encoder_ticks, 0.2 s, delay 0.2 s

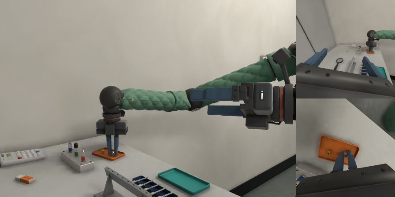R joints 62 22 -60 76 -120 100 -38, 917 -93 20, 0 0 -100, -99 14 0, 13. L joints 8 85 -16 132 -6 -12 -116, 689 364 284, 86 -51 -7, -49 -78 -40, 110. Torso joints 640. Camera 832 870 376, -5 -99 -16, -100 5 0
2754,2301,1366,2913,683,3183,1618,13,2135,3016,1863,3548,1977,1906,727,110,640

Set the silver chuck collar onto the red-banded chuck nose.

2772,2297,1374,2917,692,3207,1595,0,2128,3018,1870,3548,1972,1906,732,110,640
